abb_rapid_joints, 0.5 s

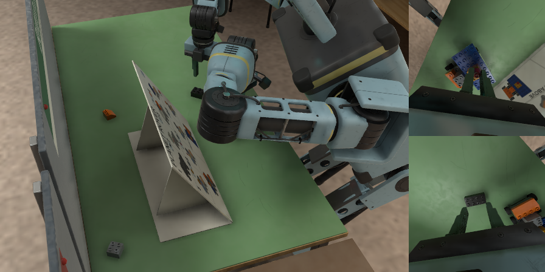R joints 143 53 -109 127 -82 81 9, 417 -222 90, -1 0 -100, -88 47 0, 41. L joints 134 9 -93 120 -82 83 59, 329 -24 101, -1 -1 -100, 78 63 -1, 14. Torso joints 306. Base. Camera 495 1019 981, -5 -73 -69, -100 6 1
T_ROB_R: MoveAbsJ [142.8,52.9,-108.7,127.1,-82.4,80.7,9.5], vmax, fine, tool0;
T_ROB_R: g_MoveTo 41.4;
T_ROB_L: MoveAbsJ [133.7,9.0,-92.8,119.9,-81.6,83.5,59.0], vmax, fine, tool0;
T_ROB_L: g_MoveTo 14.4;
Set_torso [306.5];
Set_base [0.0,0.0,0.0];

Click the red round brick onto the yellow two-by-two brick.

T_ROB_L: MoveAbsJ [134.0,8.8,-92.3,119.6,-81.0,83.9,58.9], vmax, fine, tool0;
T_ROB_L: g_MoveTo 0.0;
